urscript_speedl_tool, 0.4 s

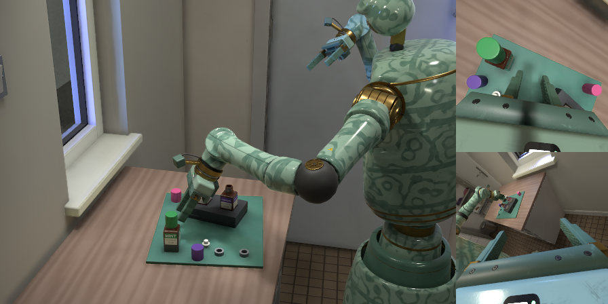R 315 565 1904, -69 51 -52, -36 39 85, 110. L -106 778 1292, -49 87 -6, -14 0 99, 38. Base. Camera 849, 1 43 91, 100 -1 0

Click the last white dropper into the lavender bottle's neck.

speedl(in_tool([0.000, 0.000, 0.000, 0.00, 0.00, 0.00]), a=5) # right
rq_move(0) # right
speedl(in_tool([-0.038, -0.084, -0.073, -0.24, -0.04, 0.42]), a=5) # left
rq_move(174) # left
set_base([0.000, 0.000, 0.000])
